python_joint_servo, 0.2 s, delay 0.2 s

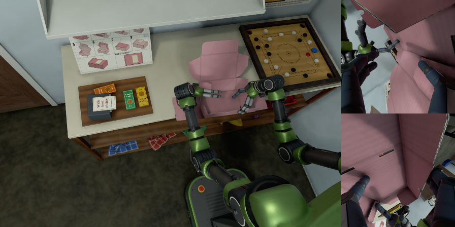R joints -6 15 102 14 -94 -146, 537 -75 806, -28 50 -82, -90 16 41, 111, tips 0 -69 144, 12 57 147, -12 61 147. L joints 3 23 81 36 -84 -117, 627 55 831, -9 -94 -34, 60 23 -77, 86, tips 0 51 146, 12 -52 146, -12 -51 146. Torso joints 505. Base. Camera 166 510 1900, 34 -17 -93, -24 -97 9
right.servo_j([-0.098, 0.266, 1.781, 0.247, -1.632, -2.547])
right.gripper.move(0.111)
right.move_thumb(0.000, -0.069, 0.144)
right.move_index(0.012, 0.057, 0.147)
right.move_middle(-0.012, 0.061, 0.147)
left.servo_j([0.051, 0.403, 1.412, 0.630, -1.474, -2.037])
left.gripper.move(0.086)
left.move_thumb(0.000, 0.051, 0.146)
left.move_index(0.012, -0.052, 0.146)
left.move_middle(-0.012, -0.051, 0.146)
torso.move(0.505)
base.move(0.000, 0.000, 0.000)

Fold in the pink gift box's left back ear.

right.servo_j([-0.096, 0.274, 1.741, 0.260, -1.655, -2.532])
right.gripper.move(0.096)
right.move_thumb(0.000, -0.062, 0.146)
right.move_middle(-0.012, 0.059, 0.147)
left.servo_j([0.136, 0.377, 1.492, 0.654, -1.565, -2.068])
left.gripper.move(0.087)
left.move_thumb(0.000, 0.053, 0.146)
left.move_middle(-0.012, -0.052, 0.146)
